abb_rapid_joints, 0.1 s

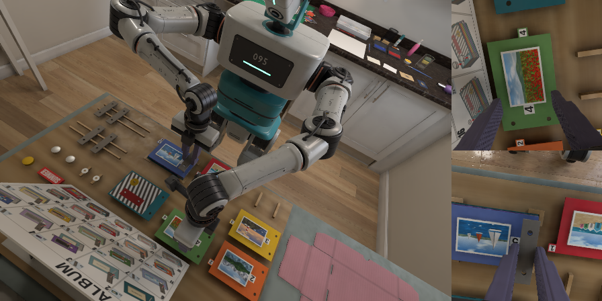R joints 100 20 -100 99 98 -83 78, 427 -43 77, 0 -1 -100, 0 100 -1, 23. L joints 96 4 -109 39 -72 83 -57, 621 99 62, 0 0 -100, -100 0 0, 70. Torso joints 361. Camera 793 135 684, -61 -12 -78, -47 86 23
T_ROB_R: MoveAbsJ [100.1,19.7,-100.1,98.8,98.4,-82.5,77.8], vmax, fine, tool0;
T_ROB_R: g_MoveTo 23.0;
T_ROB_L: MoveAbsJ [95.8,4.0,-109.0,39.0,-72.0,83.1,-57.1], vmax, fine, tool0;
T_ROB_L: g_MoveTo 70.0;
Set_torso [360.8];

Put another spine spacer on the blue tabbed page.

T_ROB_R: MoveAbsJ [97.9,19.7,-101.4,99.3,95.6,-80.4,78.0], vmax, fine, tool0;
T_ROB_R: g_MoveTo 0.0;
T_ROB_L: MoveAbsJ [94.4,3.8,-109.2,38.6,-72.4,81.9,-57.2], vmax, fine, tool0;
